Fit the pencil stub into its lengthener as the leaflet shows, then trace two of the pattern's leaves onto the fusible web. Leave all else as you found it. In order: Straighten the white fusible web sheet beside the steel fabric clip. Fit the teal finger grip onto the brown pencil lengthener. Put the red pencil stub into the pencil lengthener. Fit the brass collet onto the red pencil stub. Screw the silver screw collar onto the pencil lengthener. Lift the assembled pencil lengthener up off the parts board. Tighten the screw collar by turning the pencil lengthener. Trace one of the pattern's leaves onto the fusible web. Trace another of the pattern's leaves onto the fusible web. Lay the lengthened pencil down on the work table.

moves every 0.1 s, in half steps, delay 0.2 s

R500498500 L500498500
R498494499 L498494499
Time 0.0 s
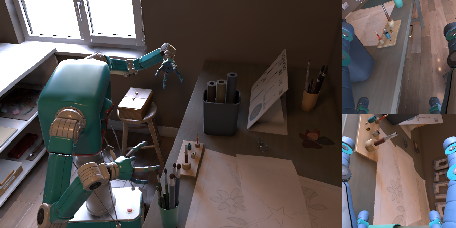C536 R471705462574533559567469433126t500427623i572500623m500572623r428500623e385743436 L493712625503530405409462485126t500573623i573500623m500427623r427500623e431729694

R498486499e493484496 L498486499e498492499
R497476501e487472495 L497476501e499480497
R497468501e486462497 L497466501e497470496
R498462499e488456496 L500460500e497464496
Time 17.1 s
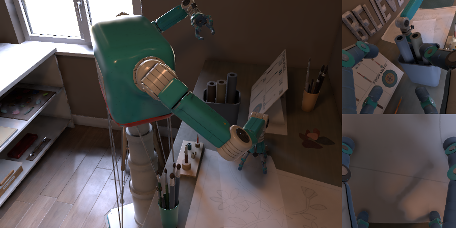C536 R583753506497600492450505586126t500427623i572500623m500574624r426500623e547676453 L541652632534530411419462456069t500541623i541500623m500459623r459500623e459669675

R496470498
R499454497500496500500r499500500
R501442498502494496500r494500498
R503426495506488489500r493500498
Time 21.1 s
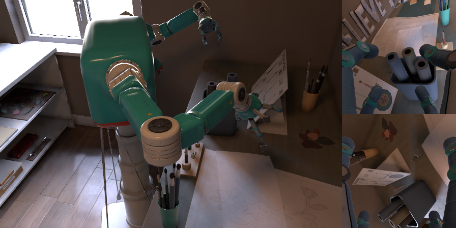C536 R568664470557571542418545535126t500427623i572500623m500573623r428500623e491624398 L546652611514530406411462475069t500541623i541500623m500459623r459500623e474669671

B485492429
B489491447
L501498503 B493490468
R503498504
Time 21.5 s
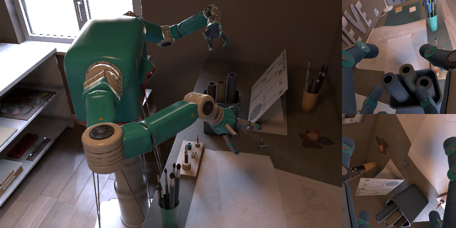C536 R548664452563570533425545547126t500427623i572500623m500573623r428500623e459623393 L549652594499530405408462489069t500541623i541500623m500459623r459500623e488669665

L499498502
R501498503 L496498503
hold
hold
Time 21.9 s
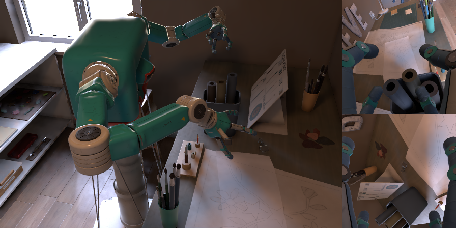C536 R545664448564571530426545550126t500427623i572500623m500573623r428500623e450624392 L551652591495530405408462493069t500541623i541500623m500459623r459500623e494669663

hold
B500500500
L497498496
L499502486503502504500
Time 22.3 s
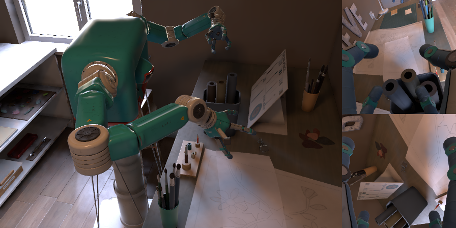C536 R545664448564571530427545550126t500427623i572500623m500573623r428500623e450624392 L551652591495530405408462493069t500541623i541500623m500459623r459500623e494669663

L498506470504504509500
L498512449507504513500
L500518429509506516500e536504463
L495522413514508521500e545504451
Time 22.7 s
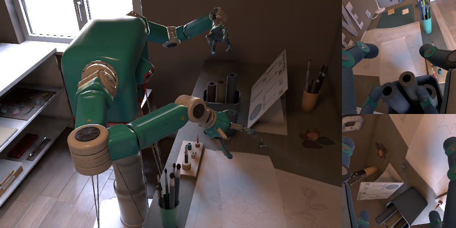C536 R545664448564571530427545551126t500427623i572500623m500573623r428500623e450624392 L551653586492532406410457494069t500541623i541500623m500459623r459500623e496669662

L486524395519510524500e551498444
L476526380524510522500e556492435
L467530373528510520500e558486427
L455534369533512518500
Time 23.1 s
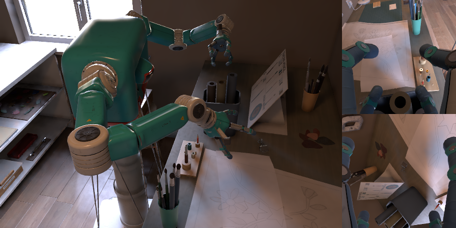C536 R545664448564571530427545551126t500427623i572500623m500573623r428500623e450624392 L549659565479540411417444494069t500541623i541500623m500459623r459500623e506669651

L443536369540510515500
L434540373543508509500
L427544383545506501500e546456407
L423550395546502495500e541448404
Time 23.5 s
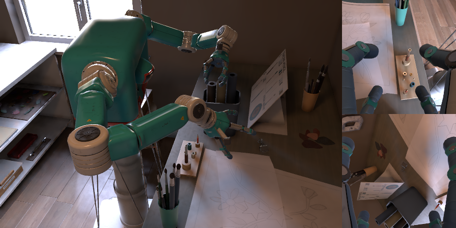C536 R545664448564571530427545551126t500427623i572500623m500573623r428500623e450624392 L538668536466559427424437484069t500541623i541500623m500459623r459500623e518664633

L425554412547500489500e531446405
L431558431544498483500e523446408
L438558446540498476500e514448412
L448556461538496473500e506448417
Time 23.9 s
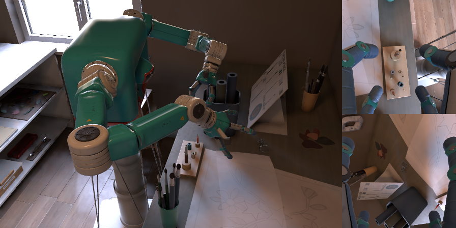C536 R545664448564571530427545551126t500427623i572500623m500573623r428500623e450624392 L521680515468582452421449466069t500541623i541500623m500459623r459500623e527654612

L461552475531494471500e501450428
L474546486525494470500e496458436
R499498502 L483538493520496472500e494462444
L488532496515496476500e493470455
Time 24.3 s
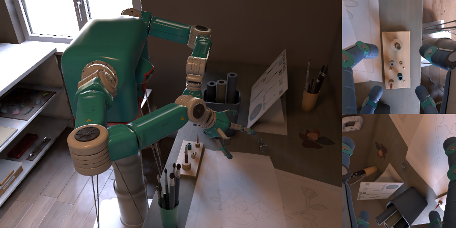C536 R545664448564571530427545551126t500427623i572500623m500573623r428500623e450624392 L512693507487596476415477453069t500541623i541500623m500459623r459500623e529642594

L494524499512498482500e492482468
L497514501507498488500e495484477
L499506502504498493500
L497500501
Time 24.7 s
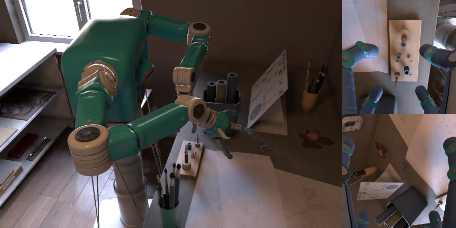C536 R545664448564571530427545551126t500427623i572500623m500573623r428500623e450624392 L510700507504599487413497450069t500541623i541500623m500459623r459500623e527636584

hold
hold
L499498502t500499500i499500500m500501500r501500500
L501506507500496500500t500491500i491500500m500509500r509500500
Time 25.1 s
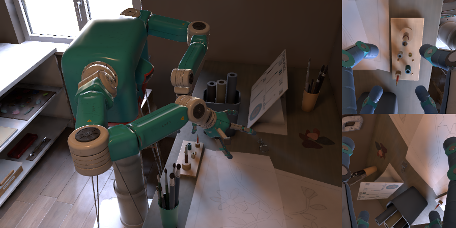C536 R545664448564571530427545551126t500427623i572500623m500573623r428500623e450624392 L510701507506599488414499449069t500541623i541500623m500459623r459500623e527634582

L500516516502492501500t500488500i488500500m500512500r512500500
L502536530504482502500t500488500i488500500m500512500r512500500
L505554546505472503500t500487500i488500500m500512500r512500500
L507564554506468506500t500496500i494500500m500506500r506500500
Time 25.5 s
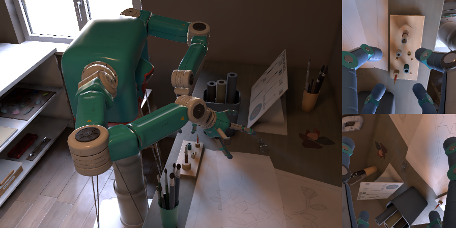C536 R545664448564571530427545551126t500427623i572500623m500573623r428500623e450624392 L510704509506599489416499445053t500533623i534500623m500466623r466500623e527635583

L509568559506466506500t500493497i491500497m500509497r509500497
L506570560506464506500t500496500i498500500m500502500r503500500
L507570558506466506500i496500500m500504500r504500500
L506564549506472506500
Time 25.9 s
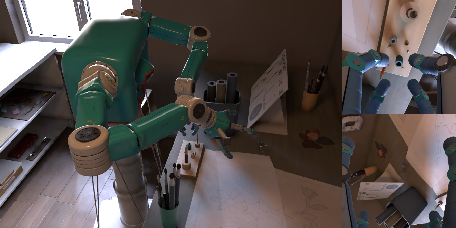C536 R545664448564571530427545550126t500427623i572500623m500573623r428500623e450624392 L512719522504600495433499426034t500524622i524500622m500476622r476500622e528643590

L504556539504476505500t500496498i494500498m500506498r506500498
L502538522501486503500t500488495i484500493m500516493r516500493
L500520509500494500500t500501500i500500501m500500501r500500501
hold
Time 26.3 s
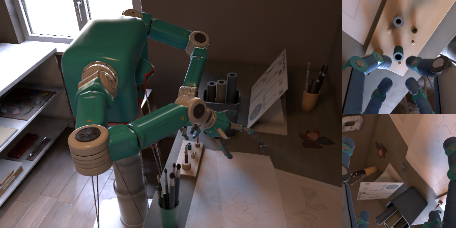C536 R545664448564571530427545550126t500427623i572500623m500573623r428500623e450624392 L513733531500600499449499414026t500519622i520500622m500480622r480500622e527652598

L500500500t500507503
L500498500
hold
L497498501
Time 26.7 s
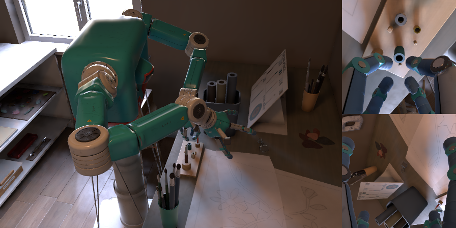C536 R545664448564571530427545550126t500427623i572500623m500573623r428500623e450624392 L513734532500600499450500413027t500521623i520500623m500480623r480500623e527654599

L497504501
L496512503
L496526503
L497538501
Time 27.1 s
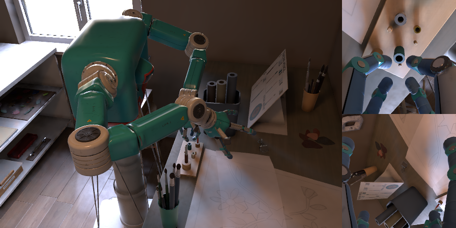C536 R545664448564571530427545550126t500427623i572500623m500573623r428500623e450624392 L513735532500600499450500413029t500521623i521500623m500479623r479500623e526654599

L500544500
L500542500
L499528502
L499514502
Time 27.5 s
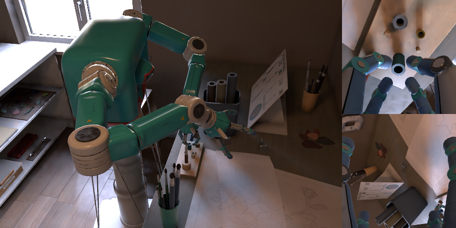C536 R545664448564571530427545550126t500427623i572500623m500573623r428500623e450624392 L513744532500600499450500413029t500521623i521500623m500479623r479500623e524659598

L498506499
L498500499
hold
hold
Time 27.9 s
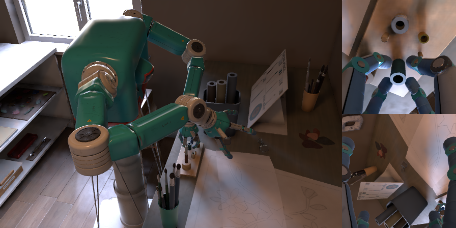C536 R545664448564571530427545550126t500427623i572500623m500573623r428500623e450624392 L512748532500600499450499413029t500521623i521500623m500479623r479500623e523662597

hold
Lt500495500i496500500m500504500r504500500
Li495500500m500505500r505500500
Lt500495500i495500500m500505500r505500500
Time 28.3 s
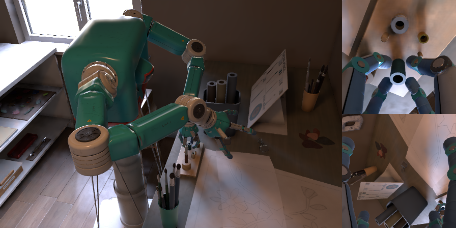C536 R545664448564571530427545550126t500427623i572500623m500573623r428500623e450624392 L512748532500600499450499413029t500521623i521500623m500479623r479500623e523662597

Lt500495500i494500500m500506500r506500500
Lt500495500i494500500m500506500r506500500
Lt500495500i494500500m500506500r506500500
Lt500499499i498500499m500502499r502500499
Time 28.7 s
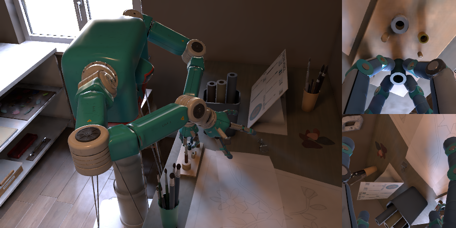C536 R545664448564571530427545550126t500427623i572500623m500573623r428500623e450624392 L512748532500600499450499413017t500515623i516500624m500484624r485500624e523662597

Lt500496497i493500496m500507496r507500496
Lt500492495i488500493m500512493r512500493
Lt500490495i486500492m500515492r514500492
Lm500514493
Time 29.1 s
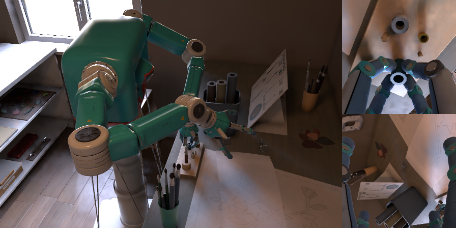C536 R545664448564571530427545550126t500427623i572500623m500573623r428500623e450624392 L513748532500600499450500413014t500514623i514500623m500486623r486500623e523662597

hold
hold
L500490500
L498478499
